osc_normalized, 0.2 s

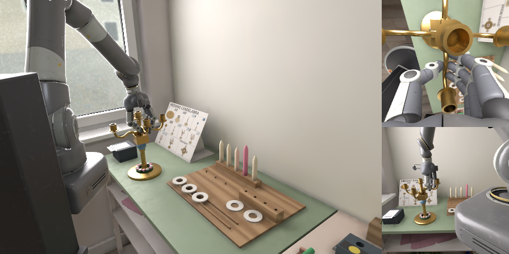R 569 -50 1023, 13 -9 -99, 60 -78 15, 4, tips 0 -15 175, 30 13 178, 0 13 178, -30 13 178. Base. Camera -496 -482 1405, 93 18 -33, 18 -98 -5

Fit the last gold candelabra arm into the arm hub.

[0.001, 0.001, -0.067, 0.000, 0.000, 0.000, 1.00, 0.000, 0.000, 0.000, 0.000, 0.000, 0.000, 0.000, 0.000, 0.000, 0.000, 0.000, 0.000, 0.000, 0.000, 0.000]
